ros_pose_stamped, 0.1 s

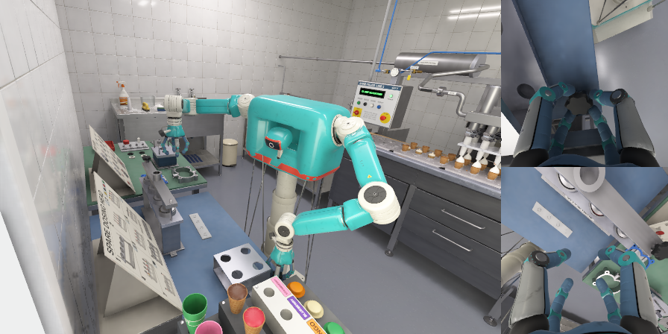R 422 -330 330, 1 0 -100, -33 -94 -1, 56, tips 0 -35 123, 35 0 123, 0 34 123, -34 0 123. L 348 264 25, 0 1 -100, -93 -38 0, 32, tips 0 19 123, 27 0 123, 0 -27 123, -18 0 123. Base. Camera 951 640 736, -67 -63 -39, -71 70 8
right_pose: {position: {x: 0.4221, y: -0.3303, z: 0.3295}, orientation: {x: -0.986, y: 0.166, z: -0.002, w: 0.003}}
right_gripper: {position: 0.0558}
right_thumb: {thumb_x: 0.0000, thumb_y: -0.0347, thumb_z: 0.1234}
right_index: {index_x: 0.0346, index_y: 0.0000, index_z: 0.1231}
right_middle: {middle_x: 0.0000, middle_y: 0.0345, middle_z: 0.1234}
right_ring: {ring_x: -0.0343, ring_y: 0.0000, ring_z: 0.1232}
left_pose: {position: {x: 0.3479, y: 0.2642, z: 0.0246}, orientation: {x: -0.831, y: 0.557, z: 0.004, w: 0.002}}
left_gripper: {position: 0.0324}
left_thumb: {thumb_x: 0.0000, thumb_y: 0.0190, thumb_z: 0.1229}
left_index: {index_x: 0.0273, index_y: 0.0000, index_z: 0.1235}
left_middle: {middle_x: 0.0000, middle_y: -0.0268, middle_z: 0.1234}
left_ring: {ring_x: -0.0181, ring_y: 0.0000, ring_z: 0.1231}
base: {forward: 0.0000, left: 0.0000, turn_left: 0.000}

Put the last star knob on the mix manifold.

right_pose: {position: {x: 0.4222, y: -0.3301, z: 0.3295}, orientation: {x: -0.986, y: 0.166, z: -0.002, w: 0.003}}
right_gripper: {position: 0.0554}
right_thumb: {thumb_x: 0.0000, thumb_y: -0.0346, thumb_z: 0.1234}
right_index: {index_x: 0.0347, index_y: 0.0000, index_z: 0.1230}
right_middle: {middle_x: 0.0000, middle_y: 0.0340, middle_z: 0.1235}
right_ring: {ring_x: -0.0350, ring_y: 0.0000, ring_z: 0.1232}
left_pose: {position: {x: 0.3479, y: 0.2640, z: 0.0247}, orientation: {x: -0.831, y: 0.556, z: 0.003, w: 0.001}}
left_gripper: {position: 0.0143}
left_thumb: {thumb_x: 0.0000, thumb_y: 0.0075, thumb_z: 0.1179}
left_index: {index_x: 0.0093, index_y: 0.0000, index_z: 0.1165}
left_middle: {middle_x: 0.0000, middle_y: -0.0088, middle_z: 0.1164}
left_ring: {ring_x: -0.0035, ring_y: 0.0000, ring_z: 0.1151}
base: {forward: 0.0001, left: 0.0000, turn_left: 0.000}
